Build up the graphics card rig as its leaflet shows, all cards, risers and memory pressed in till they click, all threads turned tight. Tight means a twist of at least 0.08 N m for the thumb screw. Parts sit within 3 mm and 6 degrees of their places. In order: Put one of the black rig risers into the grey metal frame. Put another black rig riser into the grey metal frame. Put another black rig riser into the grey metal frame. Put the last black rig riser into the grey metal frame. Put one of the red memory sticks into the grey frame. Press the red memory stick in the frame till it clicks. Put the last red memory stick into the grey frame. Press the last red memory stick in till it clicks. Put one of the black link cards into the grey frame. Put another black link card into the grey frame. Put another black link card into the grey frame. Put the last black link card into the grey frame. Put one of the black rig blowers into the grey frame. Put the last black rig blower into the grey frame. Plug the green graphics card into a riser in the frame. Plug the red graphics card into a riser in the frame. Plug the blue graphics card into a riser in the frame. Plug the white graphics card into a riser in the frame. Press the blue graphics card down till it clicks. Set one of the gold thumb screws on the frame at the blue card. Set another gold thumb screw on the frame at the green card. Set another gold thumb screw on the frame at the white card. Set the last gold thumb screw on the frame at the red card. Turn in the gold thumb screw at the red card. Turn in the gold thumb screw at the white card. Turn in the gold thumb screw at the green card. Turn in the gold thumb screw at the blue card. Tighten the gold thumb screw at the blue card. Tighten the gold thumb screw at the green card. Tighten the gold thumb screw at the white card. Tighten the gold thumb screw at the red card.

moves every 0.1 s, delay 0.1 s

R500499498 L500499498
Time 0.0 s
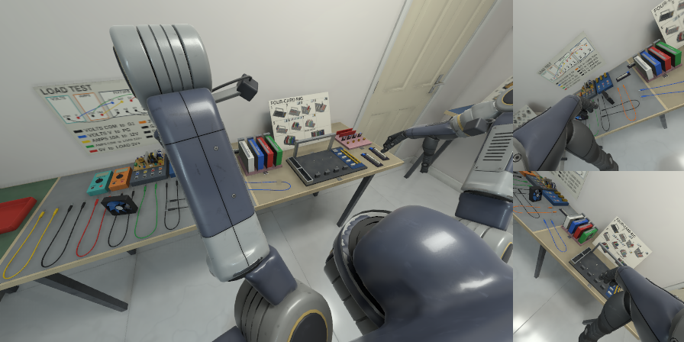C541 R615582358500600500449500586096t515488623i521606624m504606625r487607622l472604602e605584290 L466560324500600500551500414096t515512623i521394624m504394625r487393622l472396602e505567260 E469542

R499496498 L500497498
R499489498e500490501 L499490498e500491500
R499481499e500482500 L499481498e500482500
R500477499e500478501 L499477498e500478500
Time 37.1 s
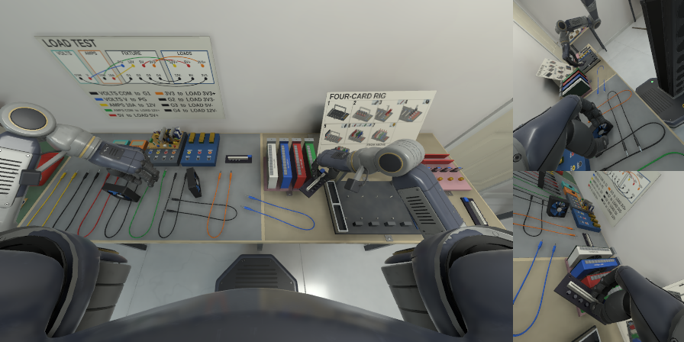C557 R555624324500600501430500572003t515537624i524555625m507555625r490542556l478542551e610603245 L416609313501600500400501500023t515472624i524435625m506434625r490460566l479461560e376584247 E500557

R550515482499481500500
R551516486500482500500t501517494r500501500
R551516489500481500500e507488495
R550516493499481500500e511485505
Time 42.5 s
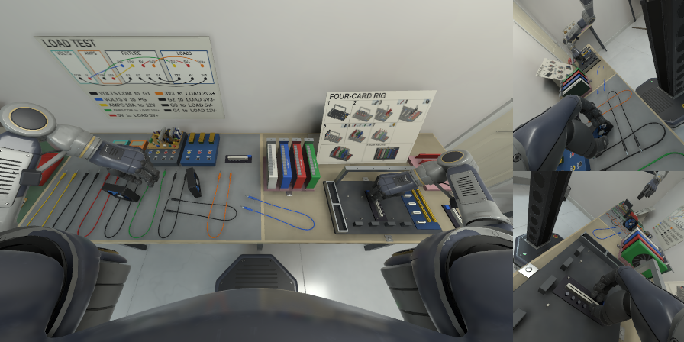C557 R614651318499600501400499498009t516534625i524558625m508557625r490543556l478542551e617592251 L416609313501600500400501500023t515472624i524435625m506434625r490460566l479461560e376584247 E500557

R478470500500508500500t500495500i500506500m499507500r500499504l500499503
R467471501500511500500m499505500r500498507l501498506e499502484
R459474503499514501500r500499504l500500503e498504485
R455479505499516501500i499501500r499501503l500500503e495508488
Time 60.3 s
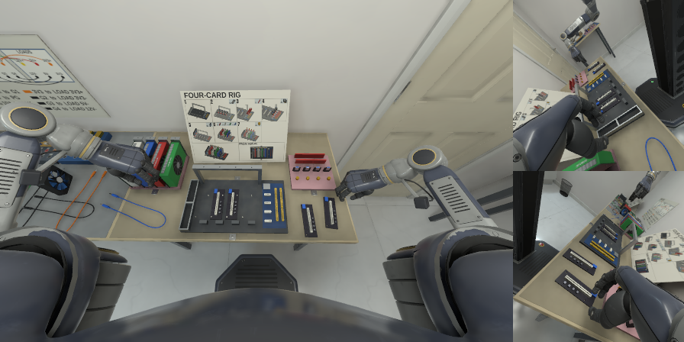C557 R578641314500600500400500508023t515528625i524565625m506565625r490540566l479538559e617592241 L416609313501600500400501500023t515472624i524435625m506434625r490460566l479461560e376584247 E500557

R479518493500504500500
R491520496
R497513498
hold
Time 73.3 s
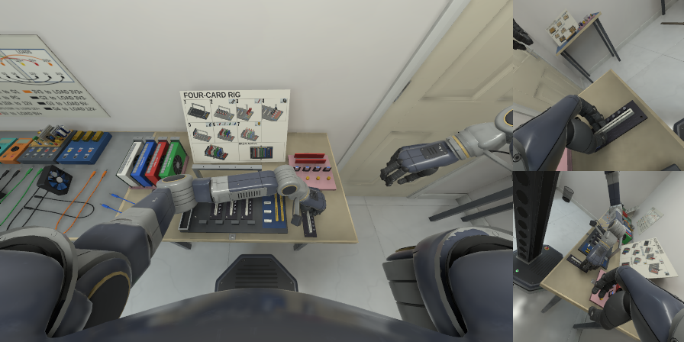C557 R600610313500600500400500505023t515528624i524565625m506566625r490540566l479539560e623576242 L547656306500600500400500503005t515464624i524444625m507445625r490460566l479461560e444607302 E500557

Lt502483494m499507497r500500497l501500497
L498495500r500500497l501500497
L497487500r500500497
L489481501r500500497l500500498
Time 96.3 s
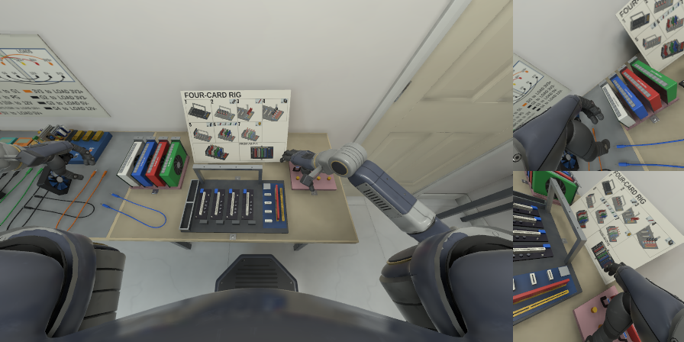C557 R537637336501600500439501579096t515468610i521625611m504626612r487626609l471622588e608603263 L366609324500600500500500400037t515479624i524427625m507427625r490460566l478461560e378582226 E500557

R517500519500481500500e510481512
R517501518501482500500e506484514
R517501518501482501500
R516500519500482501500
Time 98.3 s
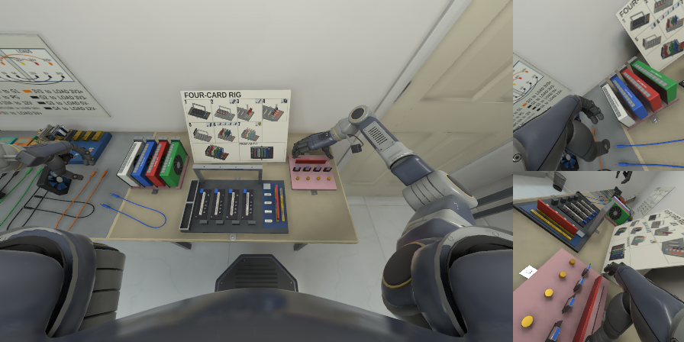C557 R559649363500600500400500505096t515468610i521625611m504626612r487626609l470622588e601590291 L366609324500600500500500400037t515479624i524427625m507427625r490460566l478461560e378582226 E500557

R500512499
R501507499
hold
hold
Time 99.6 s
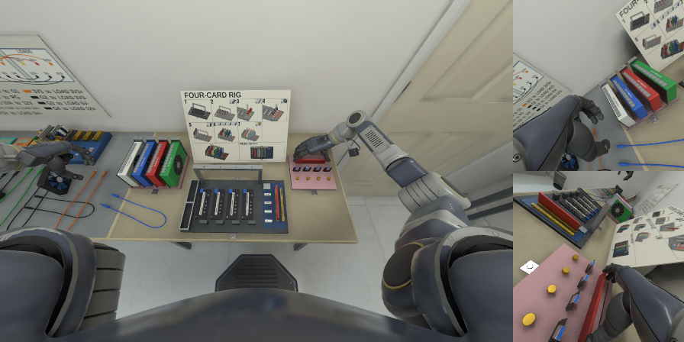C557 R559653363501600500400501505096t515474614i521622614m504612619r488615617l471612596e600592292 L366609324500600500500500400037t515479624i524427625m507427625r490460566l478461560e378582226 E500557

Ri499485506
Ri499484507
Rt500517506i499480509m500495503r500496502l500497503
R500500499t500517506i499479510
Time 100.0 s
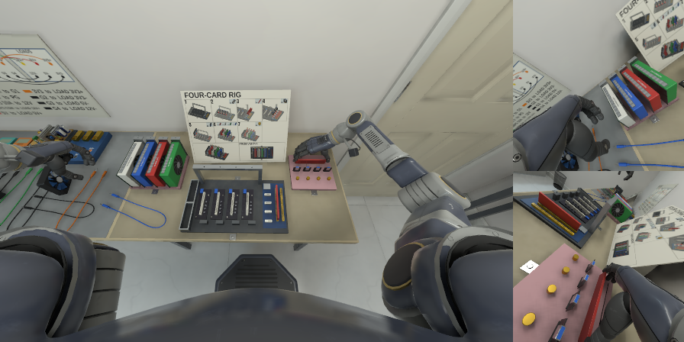C557 R559653363500600500400500505096t515476617i522622614m504613619r488615617l472611597e600592291 L366609324500600500500500400037t515479624i524427625m507427625r490460566l478461560e378582226 E500557

R500498499i498477509m500495502
R499495499t501517506i498478509
R499488499m500498500
R499481498500501500500t500512504i499480508m500501500
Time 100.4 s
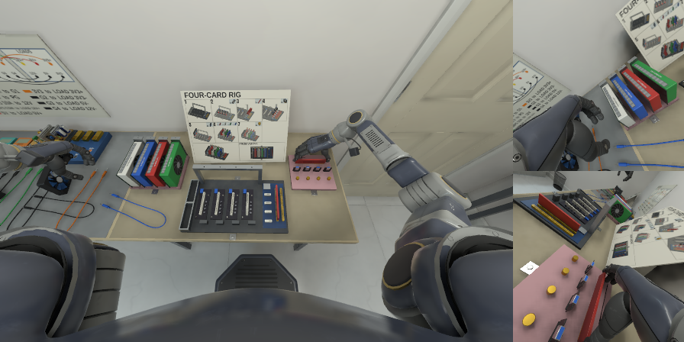C557 R559652363500600500400500505096t516477617i521622615m504608622r488611619l471609599e600591291 L366609324500600500500500400037t515479624i524427625m507427625r490460566l478461560e378582226 E500557

R496475492500506500500t499507502i499482508m500503500e513492491
R492472486500512501500t499503500i499483507m500504499
R489479481500515501500t499501500i499484507m500504499
R487489479500517501500t499499499i499486506m500503499
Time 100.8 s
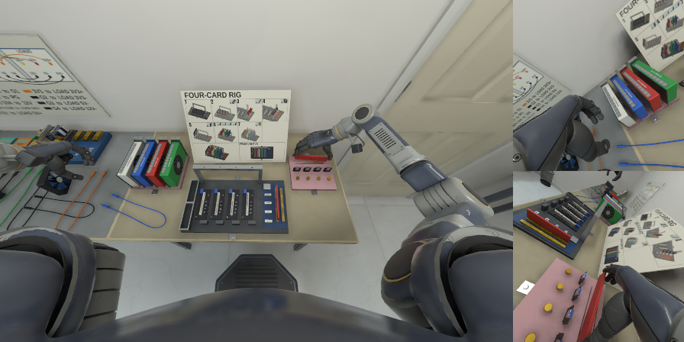C557 R556641359500600500402500518096t516478617i521623614m504610621r488611619l471609599e605589287 L366609324500600500500500400037t515479624i524427625m507427625r490460566l478461560e378582226 E500557

R486496479499519501500
R487499479499519501500t499501500i499485507
R486500479500518501500t499504501i499482508m500499500e508507475
R486499479500518501500t499508503i499479508m500497501
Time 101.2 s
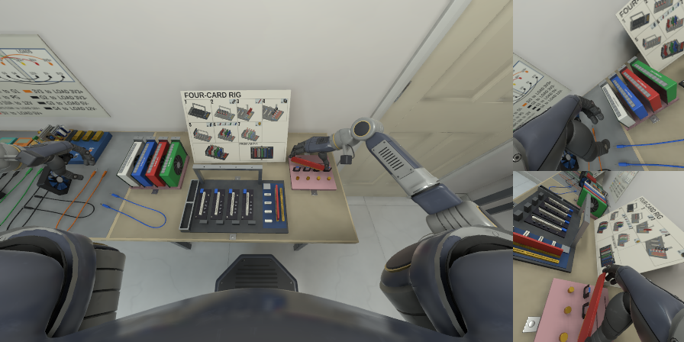C557 R550640350499600500410499544096t516476616i521622615m504613621r488611619l471609599e610593275 L366609324500600500500500400037t515479624i524427625m507427625r490460566l478461560e378582226 E500557

R486499478499518501500
R486499478499518501500t499505502i499480508
R486500479500518501500t499503501i499481508m500501500
R487500479500519501500t499502500i499482507
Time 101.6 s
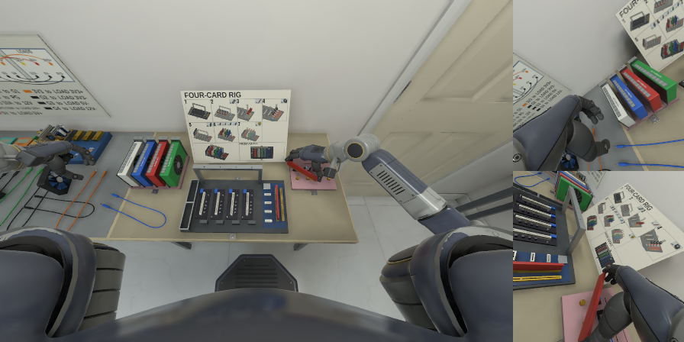C557 R544639341498600500426498567096t516478617i522622615m504610621r488611619l471609599e612597265 L366609324500600500500500400037t515479624i524427625m507427625r490460566l478461560e378582226 E500557

R486500478499519501500t499501500i499484507m500502500
R486499478499518501500t498500499i499486506m500502499
R487499479499518501500
R487500479499519501500i499485507
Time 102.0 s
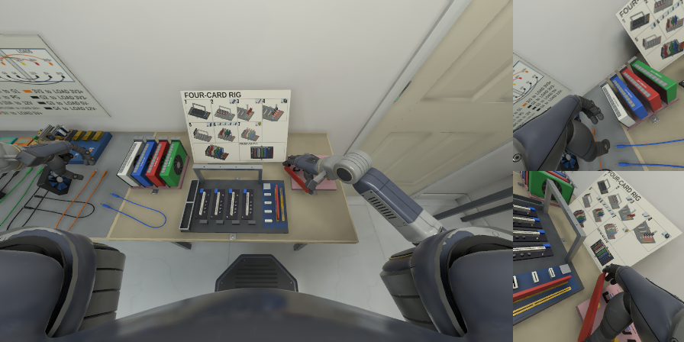C557 R537639332496600500448498585096t516476616i522622614m504612621r488611619l471609599e609604257 L366609324500600500500500400037t515479624i524427625m507427625r490460566l478461560e378582226 E500557

R486500479499519501500t500503501i499481508m500499500
R486500479499518500500t500509504i499477509m500497501
R487500479499518500500t500510504i498476509m500496501
R487501479499518501500t499508503i498479508
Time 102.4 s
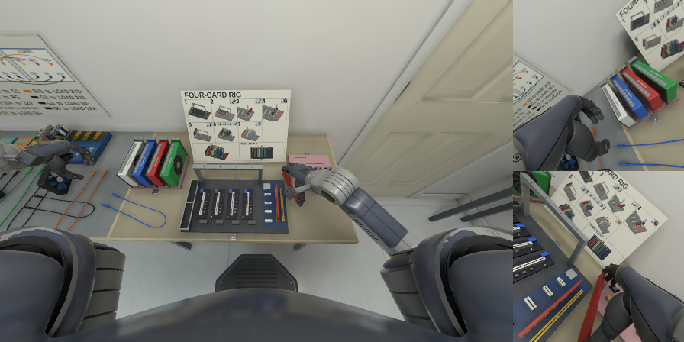C557 R531639323495600500475498597096t516477617i522622615m504611621r488611619l471609599e600614252 L366609324500600500500500400037t515479624i524427625m507427625r490460566l478461560e378582226 E500557

R487506480499518501500t499505501i498480508m500499500
R488512481499517500500t499503501i499481508m500502500
R492518486499512500500t499502500i499483507
R496522492499506500500t499500499i499484507m500503499
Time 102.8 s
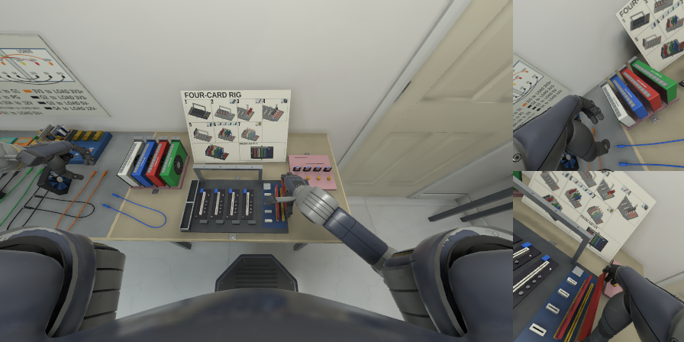C557 R525643315493600501501499600096t516478617i522623614m504610621r488611619l471609599e591620249 L366609324500600500500500400037t515479624i524427625m507427625r490460566l478461560e379582226 E500557

R500515496t498499499i499486506
Ri499487506m500502499
R501500499500500500500t499502500i499484507m500500501
Rt500507503i499479508m500498501
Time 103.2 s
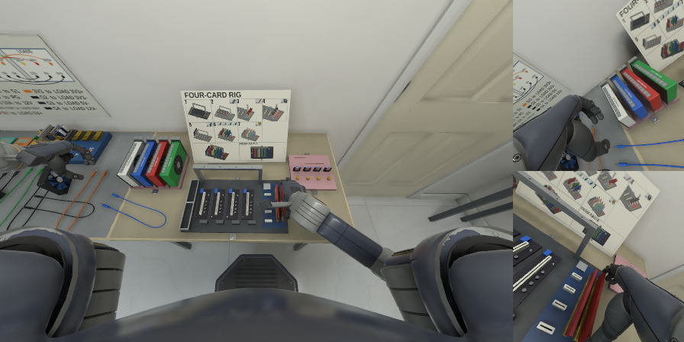C557 R524648314494600500504500600096t515476616i522622615m504612620r488611619l471609599e592620249 L366609324500600500500500400037t515479624i524427625m507427625r490460566l478461560e378582226 E500557

Rt500510504i499478509m500497501l500496503
Rl500489506
Rt499508503l497484508
Ri499477509m500499500l495483507
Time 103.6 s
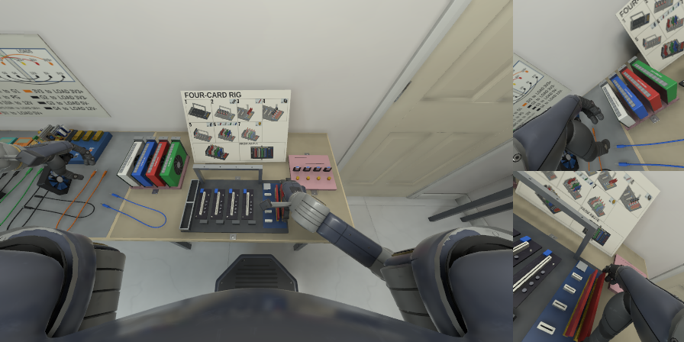C557 R524648314494600500504500600096t516478617i522622615m504610621r488611619l471601604e592620249 L366609324500600500500500400037t515479624i524427625m507427625r490460566l478461560e378582226 E500557

Rl497482505
Rt499506502l498482504
Rl501483502
Rl503484500
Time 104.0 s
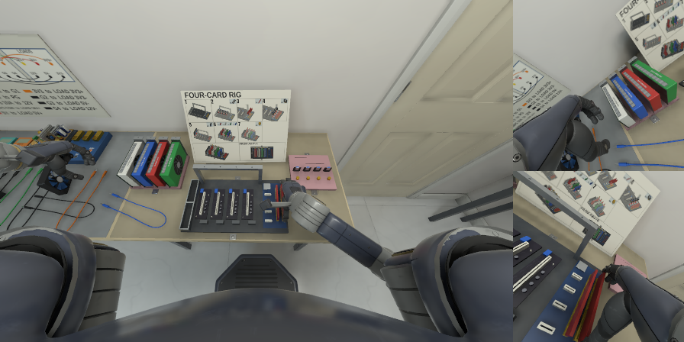C557 R524648314494600500504500600096t516478617i522622615m504609621r488611619l467579611e592620249 L366609324500600500500500400037t515479624i524427625m507427625r490460566l478461560e378582226 E500557

Rl505484499
Rl506485498
Rl506485496
Ri498477509l506486495
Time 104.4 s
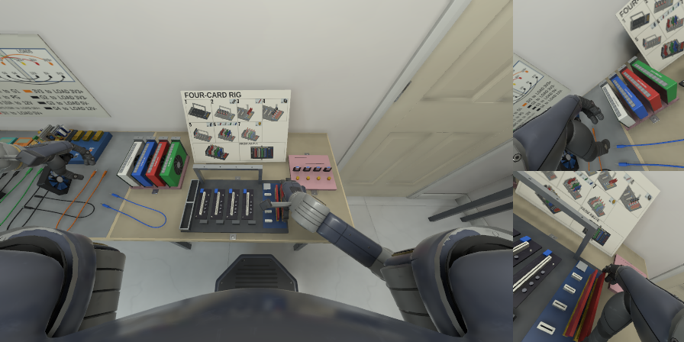C557 R524648314494600500504500600096t516478617i522622615m504609621r488611619l473559610e592620249 L366609324500600500500500400037t515479624i524427625m507427625r490460566l478461560e378582226 E500557

hold
hold
R502501499501501500500
R502503499502501500500
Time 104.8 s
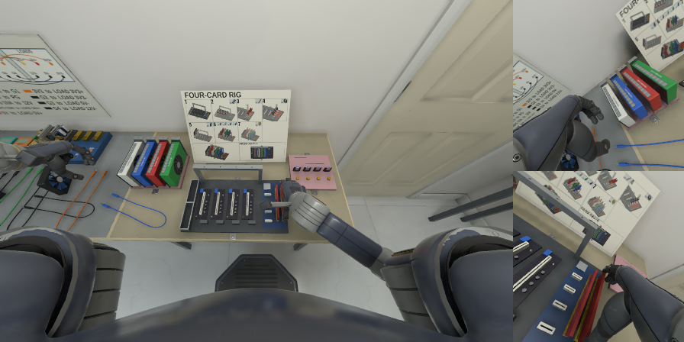C557 R524648314494600500504500600096t516478617i522622615m504609621r488611619l477547605e592620249 L366609324500600500500500400037t515479624i524427625m507427625r490460566l478461560e378582226 E500557

R502503499502501500500
R501503499
R501502500
R501502500
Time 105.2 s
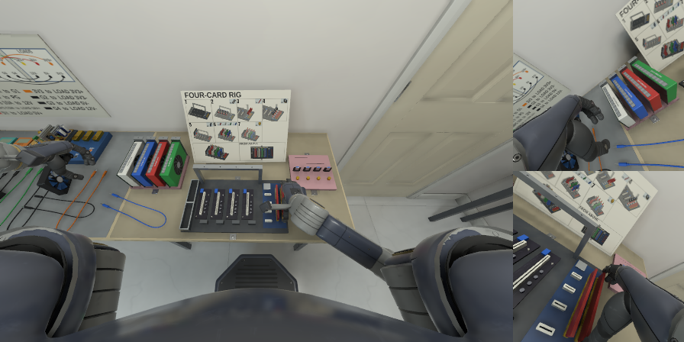C557 R524650314494600502506498600096t516478617i522622615m504609621r488611619l477547605e593619248 L366609324500600500500500400037t515479624i524427625m507427625r490460566l478461560e378582226 E500557

R501503499
hold
R501501499
hold
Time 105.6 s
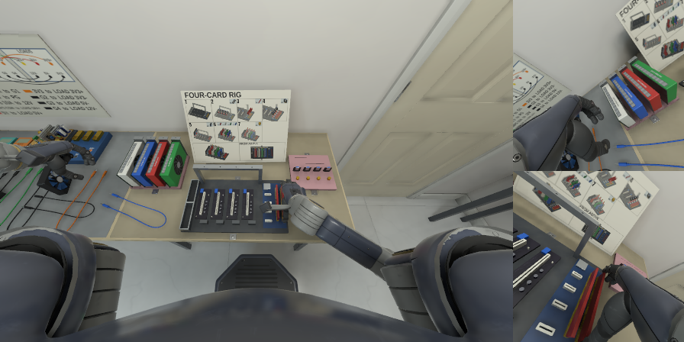C557 R524651314494600502506498600096t516478617i522622615m504609621r488611619l477547605e594619248 L366609324500600500500500400037t515479624i524427625m507427625r490460566l478461560e378582226 E500557

hold
R501501499t499505501i499483507l504490494
Rt500502501i500494503l501497498
Rt500499500i500501500m500501500r500501500l499503501
R501499500t503497499i500501499m500503499r500503498l497508504
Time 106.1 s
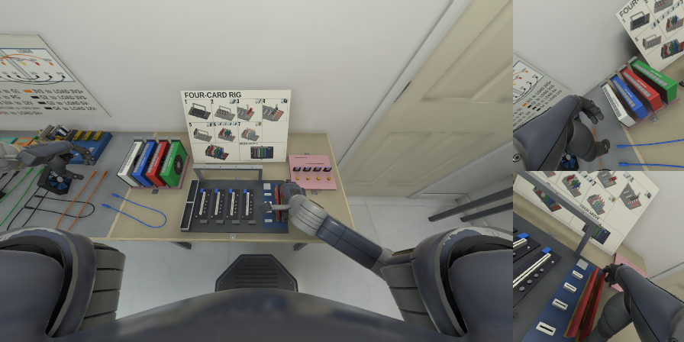C557 R524651314494600502505498600096t516478617i522624614m504609621r488611619l479542602e594619249 L366609324500600500500500400037t515479624i524427625m507427625r490460566l478461560e378582226 E500557

R501495500t501496498i500502498m500504497r500504497l498508503
R501490500500500500500t500496497i500503497m500505497r500505497l499506501
R500486501499500497500t497493495i499503496m500510494r500509494l498517503
R499486502498500494500t498496496i499499499m500510495r500510493l496525504
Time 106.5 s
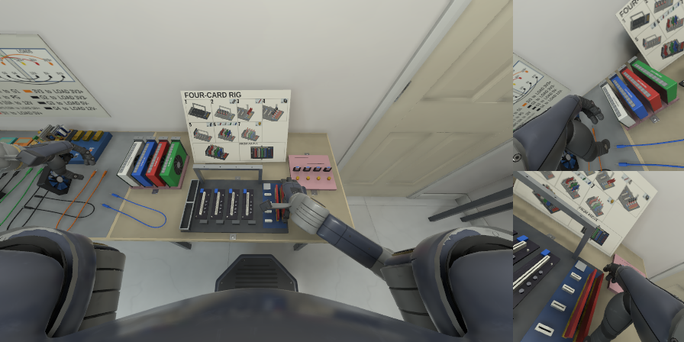C557 R525648314495600502506498600096t517472615i522627611m504614619r488616616l476552606e593619249 L366609324500600500500500400037t515479624i524427625m507427625r490460566l478461560e378582226 E500557

R499491500i499497501m500508496l496531504
Rm500504498l498528499
Rl499523495
Rl500525488
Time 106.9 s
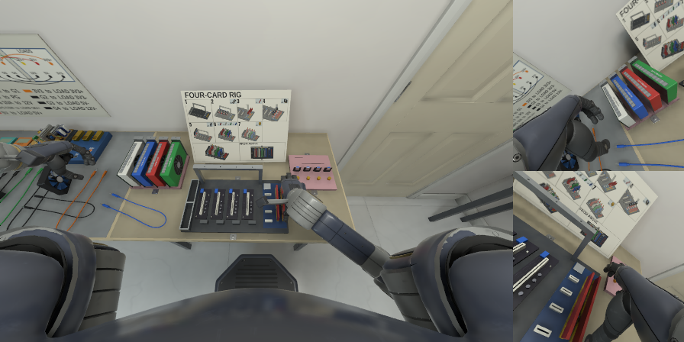C557 R524645314499600500505500600096t515469611i521624612m504623614r488625610l472588610e587623250 L366610324500600500500500400037t515479624i524427625m507427625r490460566l478461560e379582226 E500557

Rl500526485
Rl499524483
hold
hold
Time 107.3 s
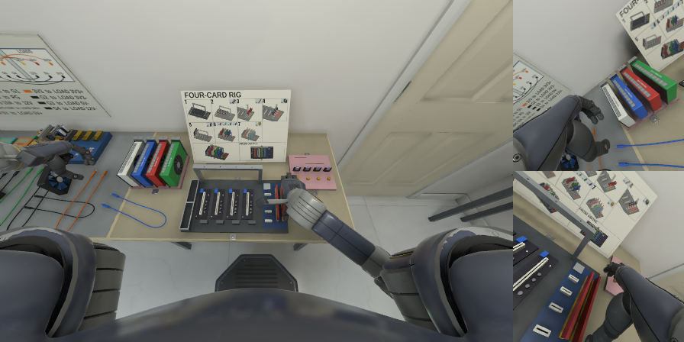C557 R524645314499600500505500600096t515469611i521624612m504624614r488625610l472616593e587623250 L366609324500600500500500400037t515479624i524427625m507427625r490460566l478461560e378582226 E500557

R501499499500500499500t500502502i500497503m500497503r500497502l500495504
R501499499500499499500t500508506i500489508m500489508r500489508l501488510
R501499499t500511507i500488508m500488508r500489508l500488510
Rt500510506i500486509m500487508r500489508l500492506
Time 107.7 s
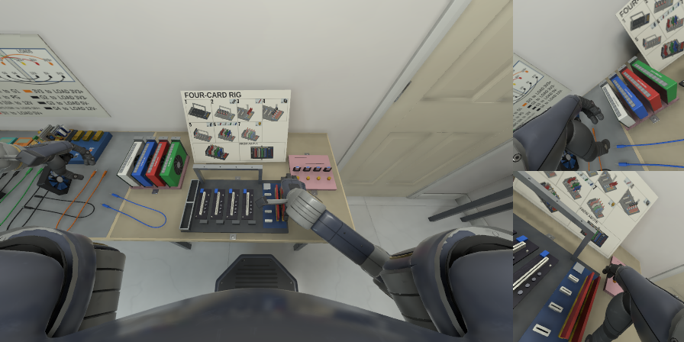C557 R524645314500600500505500600096t515473615i521618617m504618619r488619614l472609599e586623251 L366609324500600500500500400037t515479624i524427625m507427625r490460566l478461560e378582226 E500557

Ri500492505m500495503r500493504
R501500499t500504502i500494503m500495502r500495503
R501502499t500505503i500496502m500497502r500495502
R501504499t500503501i500497501m500499500r500497502
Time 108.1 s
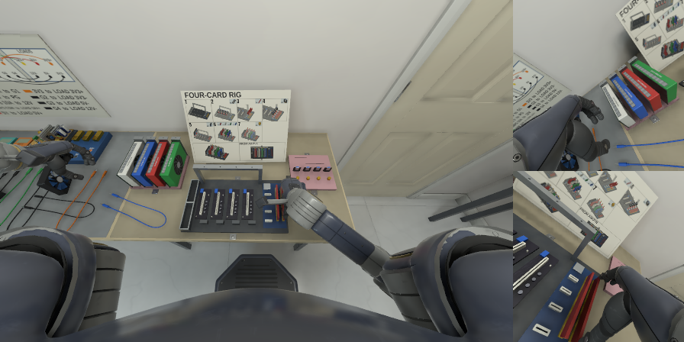C557 R524645314500600500505500600096t515483620i521605624m504609624r488609620l472604602e587623251 L366609324500600500500500400037t515479624i524427625m507427625r490460566l478461560e378582226 E500557

R501507499t500514503i500493502m500494502
R501510499t500503502i500501500m500499501
R501510499t500507502i500499500m500499500
R502511500t501514504i500494502m500499500
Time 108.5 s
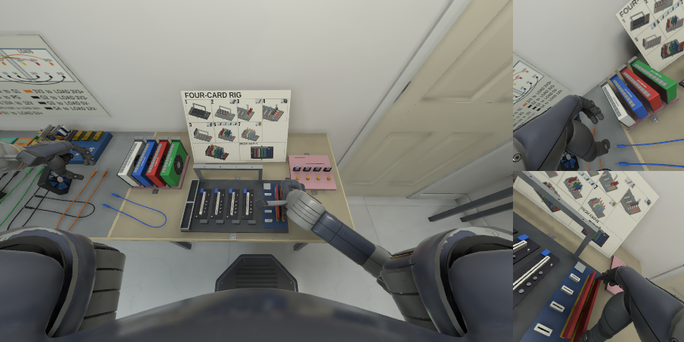C557 R524647315500600501504499600096t515486622i521606624m504605626r488607622l472604602e588622251 L366610324500600500500500400037t515479624i524427625m507427625r490460566l478461560e379582227 E500557

R502511501t501521504i500489503m500496500
R502510501t501519505i500490503
R502506501t501514504i501493502m500499500
R502503501t501510503i501495501m500501500
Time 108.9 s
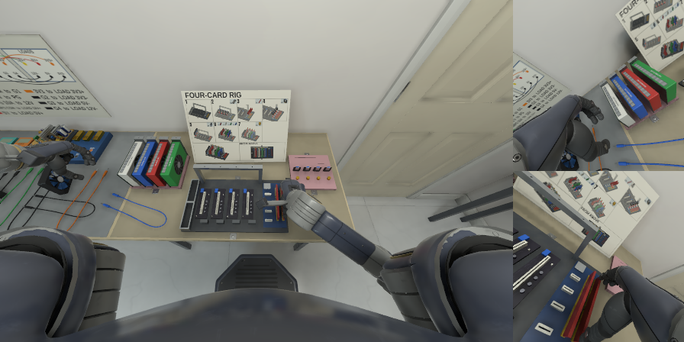C557 R524647315500600501505499600096t514488623i520605624m504602626r488607622l472604602e588622251 L366610324500600500500500400037t515479624i524427625m507427625r490460566l478461560e379583227 E500557

R502502501t501507502i500497501m500502500
Rt501504501i500498501m500502500
Rt501502501i500499501m500502500
hold
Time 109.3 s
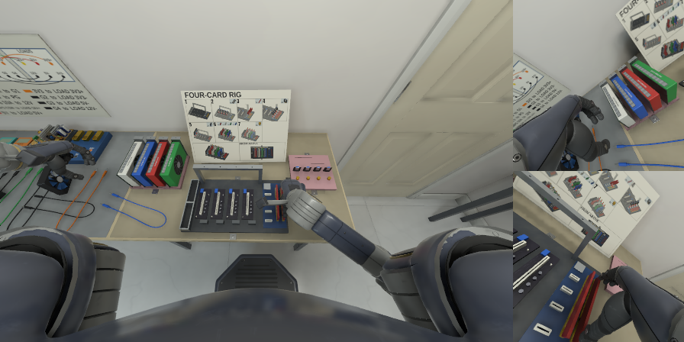C557 R524646314500600500505500600096t515489623i521605624m504604626r488607622l472604602e588622251 L366609324500600500500500400037t515479624i524427625m507427625r490460566l478461560e379582226 E500557

Rt500501501i500499500m500502500l500501500
R501499500t499496498i500506497m500506497r500505497l499505497
R501495500t503487494i500514493m500514492r500514491l499511492
R501491499t502481489i500520488m500519487r500516489l499514488
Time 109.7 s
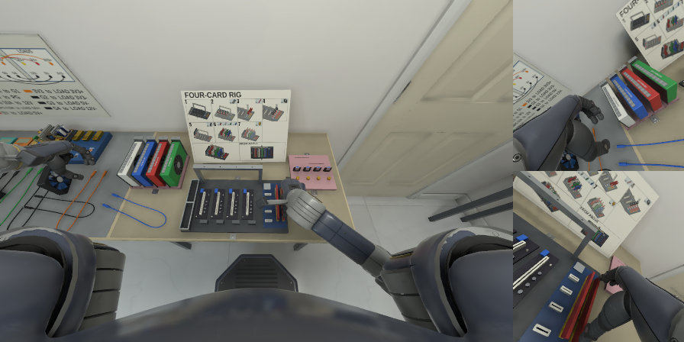C557 R524646315500600500505500600096t514487622i521604625m504608624r488609620l472606601e587622251 L366609324500600500500500400037t515479624i524427625m507427625r490460566l478461560e378582226 E500557

R501490498t499483490i500519488r500511492
R501494499t498490493i500511491r500508494
R501498499i500505495m500503498l500504496
Rl499504496
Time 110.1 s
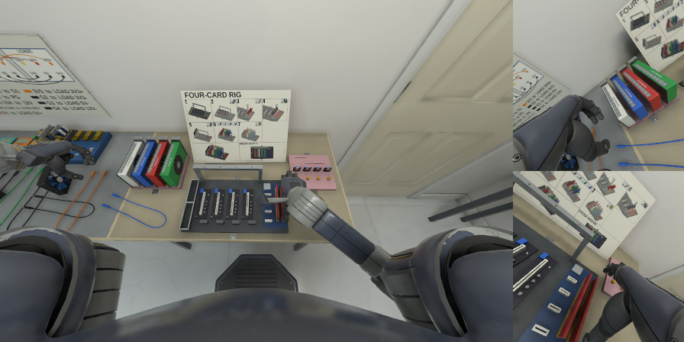C557 R525643315500600500505500600096t515468612i521624612m504625612r488625610l472616593e585624251 L366609324500600500500500400037t515479624i524427625m507427625r490460566l478461560e378582226 E500557

Rt500500499l499504496
hold
Rt500502501i499498502m500493502r500498501l499503497
Rt502507506i497492507m500462504r499476508l500494505
Rt502513509i495485510m501431486r500436499l503463516
